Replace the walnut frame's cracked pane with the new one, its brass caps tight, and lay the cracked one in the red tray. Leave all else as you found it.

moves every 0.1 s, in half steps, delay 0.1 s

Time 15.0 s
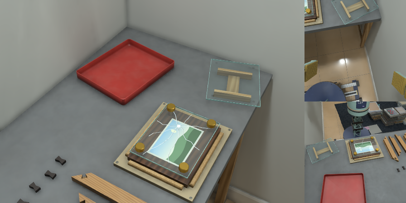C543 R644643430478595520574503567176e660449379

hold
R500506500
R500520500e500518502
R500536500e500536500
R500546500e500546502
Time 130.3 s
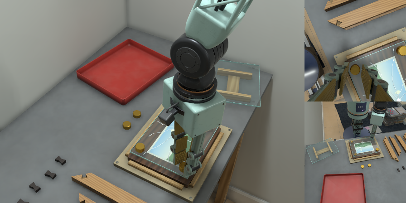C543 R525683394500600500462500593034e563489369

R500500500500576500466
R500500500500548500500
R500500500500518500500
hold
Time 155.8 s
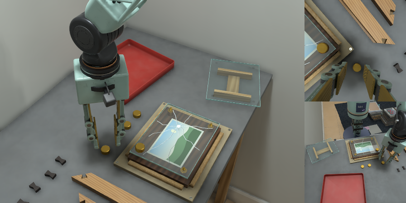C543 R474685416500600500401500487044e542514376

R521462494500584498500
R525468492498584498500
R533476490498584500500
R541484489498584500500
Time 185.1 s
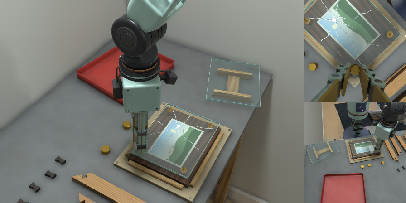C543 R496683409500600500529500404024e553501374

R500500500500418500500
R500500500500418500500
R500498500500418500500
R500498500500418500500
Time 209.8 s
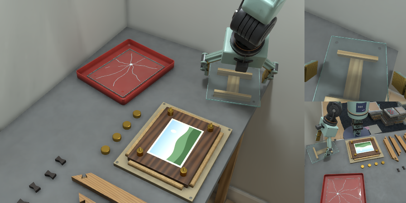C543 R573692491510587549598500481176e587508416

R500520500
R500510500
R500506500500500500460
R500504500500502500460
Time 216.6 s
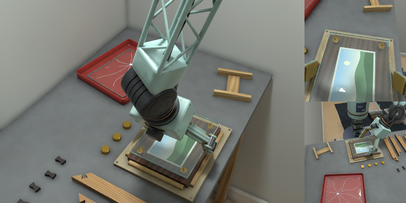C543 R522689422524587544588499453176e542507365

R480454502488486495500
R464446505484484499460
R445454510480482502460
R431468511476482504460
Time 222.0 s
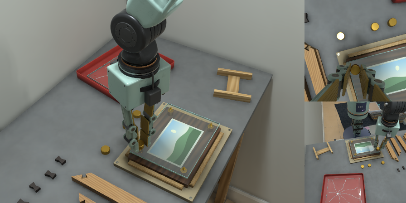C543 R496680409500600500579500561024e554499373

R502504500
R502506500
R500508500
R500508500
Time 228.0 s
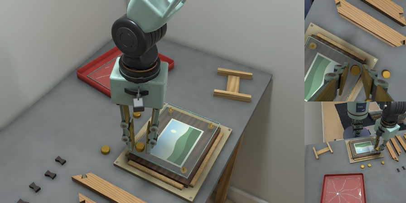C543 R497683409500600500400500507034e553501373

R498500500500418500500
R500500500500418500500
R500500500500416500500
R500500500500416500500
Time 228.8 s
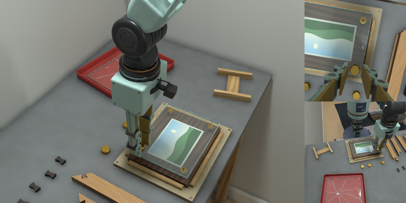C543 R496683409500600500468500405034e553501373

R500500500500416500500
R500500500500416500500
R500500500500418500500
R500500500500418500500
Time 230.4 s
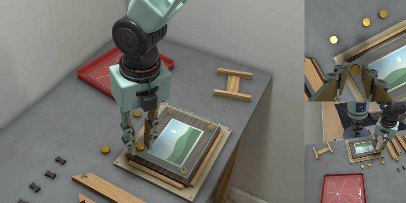C543 R496683409500600500584500555034e553500373

R500500500500484500500
hold
hold
hold
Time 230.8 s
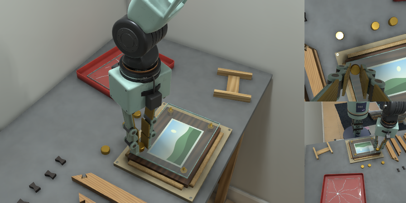C543 R497683409500600500579500561024e553500373

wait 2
R500500500500534500500
R500500500500568500500
R500500500500582500500
R500500500500584500500
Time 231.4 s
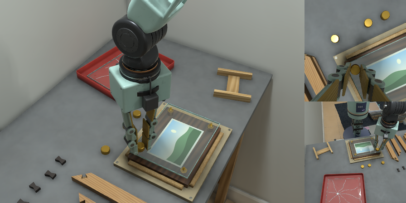C543 R496683409500600500595500532024e553501373

R500500500500582500500
R500500500500582500500
R500500500500584500500
R500500500500584500500
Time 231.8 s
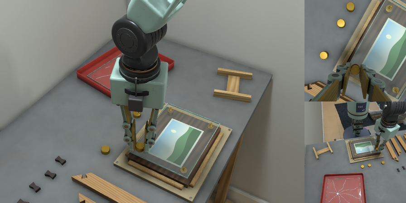C543 R496683409500600500596500471024e553501373

R500500500500582500500
R502500500500582500500
R502500500500584500500
R502500500500584500500
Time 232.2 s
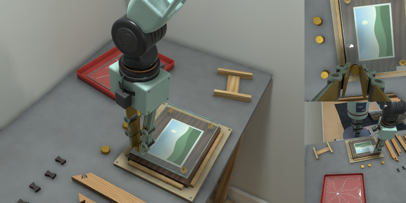C543 R496683409500600500561500421024e553501374

R502500500500582500500
R502500498500582500500
R502500498500584500500
R502500498500584498500
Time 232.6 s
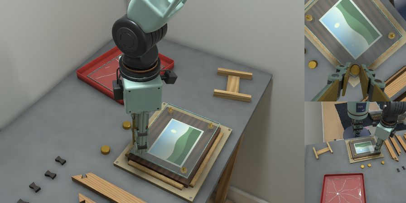C543 R496683409500600500503500400024e553501374

R502500498500582498500
R502500498500582500500
R502500498500582500500
R502500498500582500500
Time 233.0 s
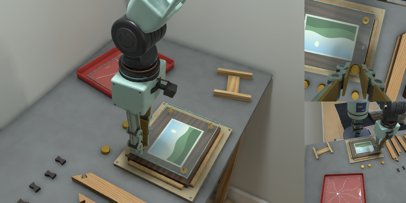C543 R496683409500600500444500417024e553501373

R502500498498584498500
R502500498498584500500
R502500498500582500500
R502500498500582500500
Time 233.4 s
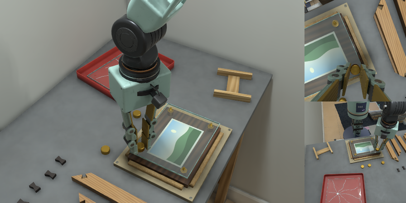C543 R496683409500600500406500465024e553501373

R500500498500582500500
R500500498498584500500
R500500498500582500500
R500500498500582500500
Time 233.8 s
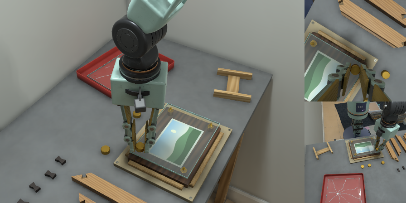C543 R496683409500600500404500526024e552501373

R500500498500582500500
R500500498498582500500
R500500498498584502500
R500500498500584500500
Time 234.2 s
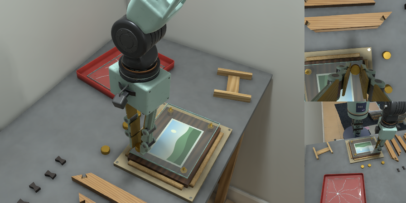C543 R497683409500600500437500577024e553501374

R500500498500582500500
R498500498500576500510
R500500498500548502500
hold
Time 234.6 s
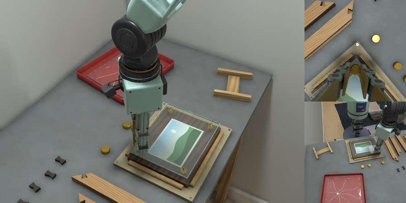C543 R497683409501600500485500599024e552501373

hold
hold
hold
hold
hold
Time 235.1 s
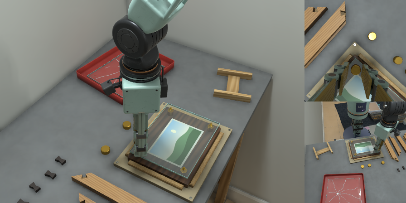C543 R497683409500600500492500600034e553501373

R500500500500466500500
R500500500500432500500
R500500500500418500500
R500500500500416500500
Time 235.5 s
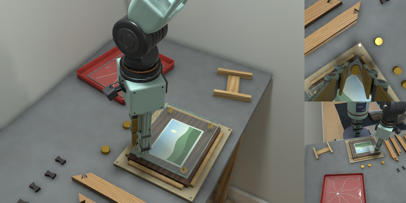C543 R497683409500600500454500589034e553501373

R500500500500416500500
R500500500500418500500
R500500500500418500500
R500500500500418498500
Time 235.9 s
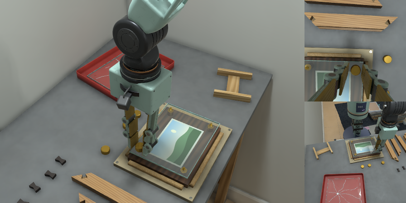C543 R497683409500600500411500545034e553500373

R500500500500418498500
R498500500500418500500
R500500500500416500500
R500500500500416500500
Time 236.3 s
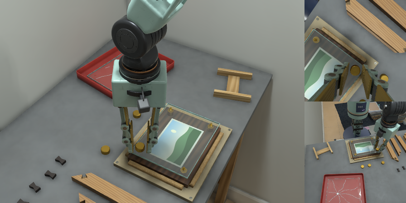C543 R496683409500600500401500484034e552501373

R500500500498418500500
R500500502498418500500
R500500502500418500500
R500500500500418500500
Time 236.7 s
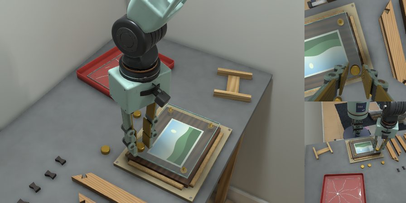C543 R496683409500600500429500430034e552501374

R500500498500418500500
R500500500500416500500
R500500500500416500500
R500500500500418500500
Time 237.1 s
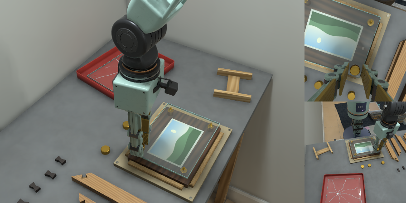C543 R496683409500600500484500401034e552501374

R500500500500418500500
R500500500500418500500
R500500500500418500500
R500500500500418500500
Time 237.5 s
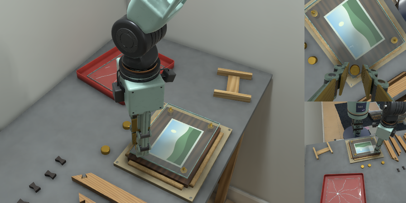C543 R496683409500600500537500407034e552501373

R500500500500416500500
R500500500500416500500
R500500500500418500500
R500500500500418500500
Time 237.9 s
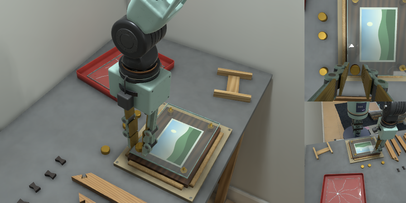C543 R496683409500600500588500453034e552501373

R500500500500418500500
R500500500498418500500
R500500500498418500500
R500500500500418500500
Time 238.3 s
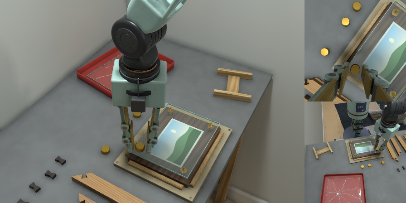C543 R496683409500600500599500513034e552501374

R500500500500418500500
R500498500500422500466
R500500502500452500500
R500500500500482500500
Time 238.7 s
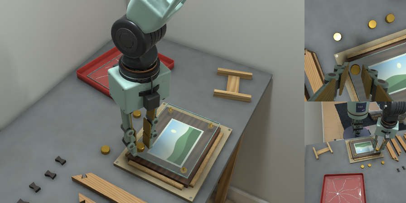C543 R496683409501600500581500559031e552501373

hold
hold
hold
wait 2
R500500500500536500500
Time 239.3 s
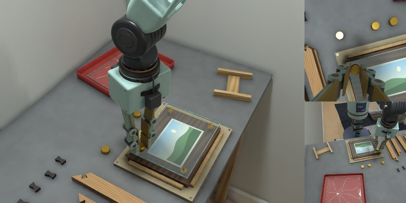C543 R496683409501600500579499561024e552501373

R500500500500570500500
R500500500500584500500
R500500500500582500500
R500500500500582500500
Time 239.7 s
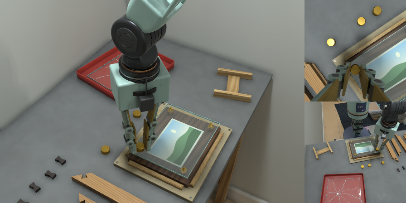C543 R496683409501600500599500517024e552501374

R500500500500582500500
R500500500500584500500
R500500500500584500500
R500500500502582500500
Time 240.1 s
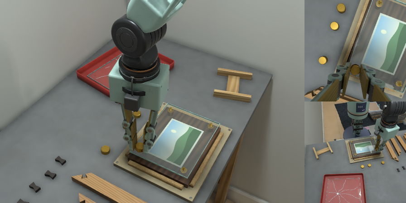C543 R496683409500600500593500464024e552501374

R500500500502582500500
R502500500500582500500
R502500500500584500500
R502500500500584500500
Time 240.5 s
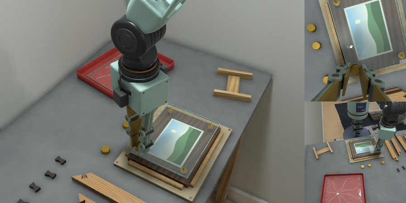C543 R496683409500600500548500412024e552501374

R500500498500582500500
R502500498500582500500
R502500498500584500500
R502500498500584500500
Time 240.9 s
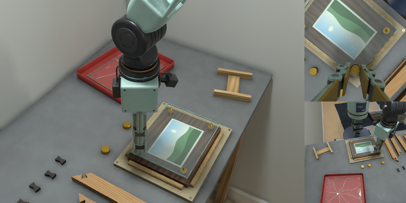C543 R496683409500600500488500401024e552501374

R502500498500582500500
R502500498500582500500
R502500498500584500500
R500500498500584500500
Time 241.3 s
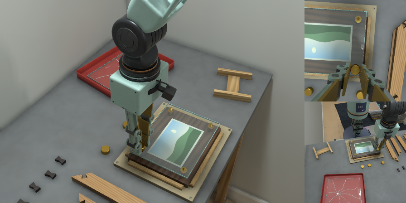C543 R496683409500600500438500421024e553501374

R500500498500582500500
R500500496500582500500
R500500498500582500500
R500500498500584500500
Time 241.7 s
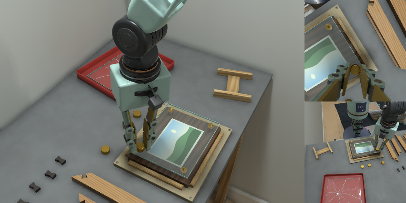C543 R496683409500600500402500480024e553501373

R500500498498584500500
R500500498498582500500
R500500498500582500500
R500500498500582500500
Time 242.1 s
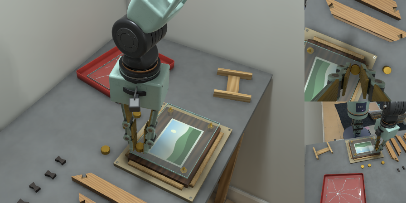C543 R496683409500600500406500534024e553501374

R500500498500584500500
R500500498498582500500
R500500498500582500500
R500500498500584500500
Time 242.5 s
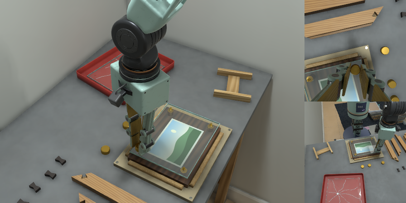C543 R496683409501600500449500586024e552501373

R500500498500578500510
R500500498500548502500
hold
R500500500500502500500
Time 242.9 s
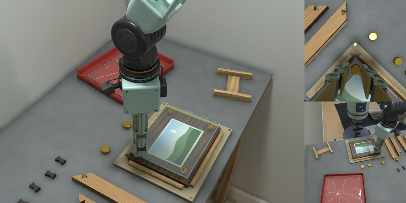C543 R496683409500600500491500600034e552501373

hold
hold
hold
R500500502500464500500
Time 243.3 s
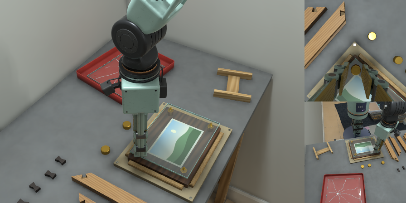C543 R496683409500600500492500600034e552501373

R500500500500430500500
R500500500500416500500
R500500500500416500500
R500500500498418500500
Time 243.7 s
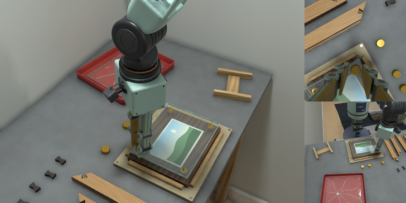C543 R496683409500600500446500584034e552501373

R500500500498418500500
R500500500500418500500
R500500500500416500500
R500500500500416500500
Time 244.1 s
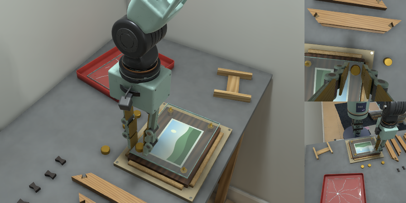C543 R496683409500600500407500538034e552501374

R500500500500418500500
R500500500500418500500
R500500500500418500500
R500500500500418500500
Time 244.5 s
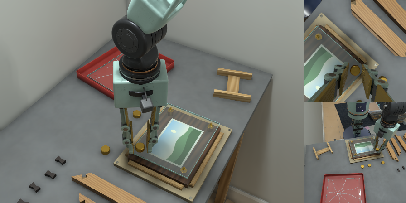C543 R496683409500600500403500476034e552501373

R500500500500418500500
R500500500500418500500
R500500500500416500500
R500500500500416500500
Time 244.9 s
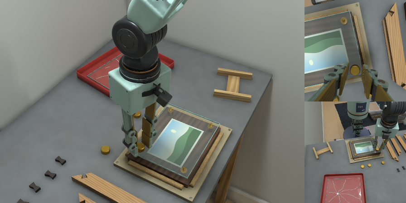C543 R496683409500600500435500424034e552501373

R500500500500418500500
R500500500500418500500
R500500500500418500500
R500500500500418500500
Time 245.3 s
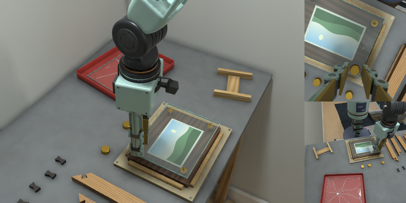C543 R496683409500600500491500400034e553501373

R500500500500418500500
R500500500500416500500
R500500500500418500500
R500500500500418500500
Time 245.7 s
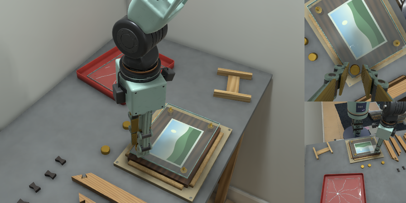C543 R496683409500600500551500414034e552501374

R500500500500418500500
R500500500500418500500
R500500500500418500500
R500500500500416500500
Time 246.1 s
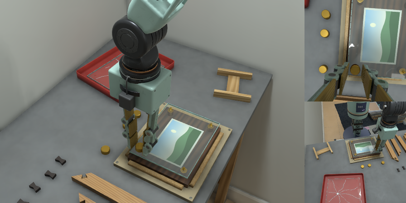C543 R496683409500600500591500459034e552501374

R500500500500416500500
R500500500500418500500
R500500500500418500500
R500500500500418500500
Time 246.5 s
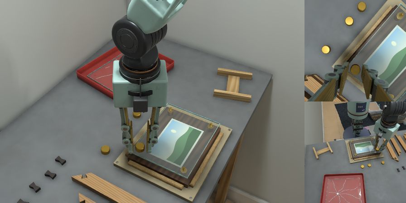C543 R496683409500600500598500520034e552501374

R500500500500422500466
R500500500500452500500
R500500500500484500500
hold
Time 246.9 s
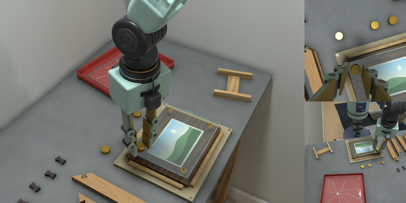C543 R496683409500600500579500561027e552501373

hold
hold
hold
hold
R500500500500534500500
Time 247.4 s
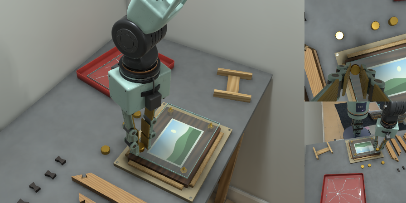C543 R496683409500600500579500561024e552501374

R500500500500568500500
R500500500500582500500
R500500500500584500500
R500500500500584500500
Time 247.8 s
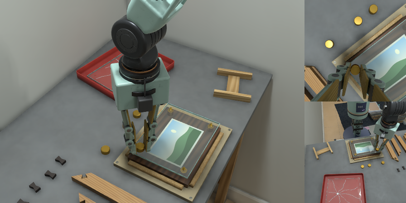C543 R496683409500600500600500509024e552501374

R500500500500582500500
R500500500500582500500
R500500500500584500500
R500500500500582500500
